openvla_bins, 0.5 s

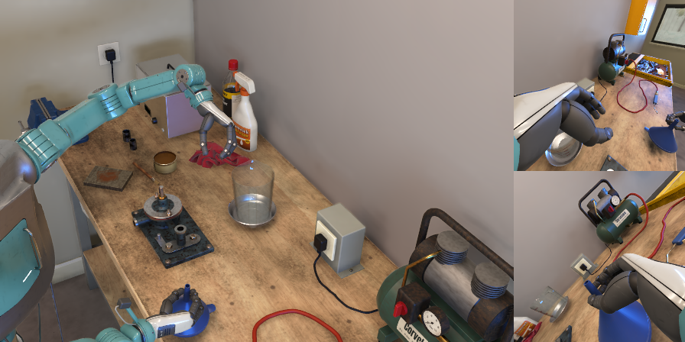R -165 291 1500, 18 -50 85, 97 23 -8, 12, tips 15 32 124, 21 59 125, 4 60 125. L -112 -50 1673, -17 98 -12, -99 -17 3, 29, tips 15 -25 124, 22 -69 125, 4 -69 125. Camera 1269, 2 -80 -60

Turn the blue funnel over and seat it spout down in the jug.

130 105 117 179 87 155 1 128 128 128 128 128 128 128 128 128 109 133 83 81 100 167 78 128 128 128 128 128 128 128 128 128
